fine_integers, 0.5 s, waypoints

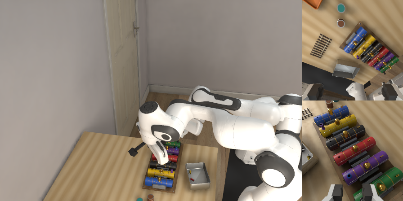R 439 -106 135, 30 67 -68, 91 -42 -1, 26. L 475 227 288, 0 -20 -98, 70 -70 14, 80. Camera 169 1212 1248, 25 -79 -56, -96 -30 -2
43899,-10618,13457,-21442,-13598,-9272,2620,47510,22716,28829,27366,11162,-1188,8000

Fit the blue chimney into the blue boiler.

42718,-9489,11532,-21189,-13777,-9455,2620,47510,22721,28827,27365,11165,-1175,8000
